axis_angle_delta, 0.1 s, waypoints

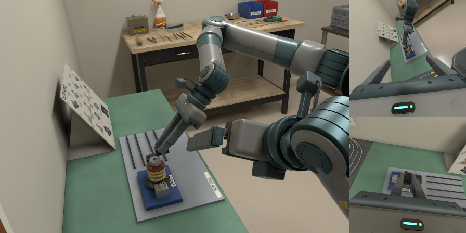R 634 -333 160, 68 -9 -73, -13 -99 0, 26. L 615 22 348, 2 -82 -57, -88 25 -40, 128. Base. Camera 863 439 685, -30 -83 -47, -92 38 -8

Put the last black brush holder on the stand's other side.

right position: 3.3 5.7 -3.3; rotation: -0.65 0.02 0.76 0.7; gripper: 1.7
left position: -0.1 0.1 0.0; rotation: -0.83 -0.54 -0.10 0.1
base: 0.0 0.1 0.0
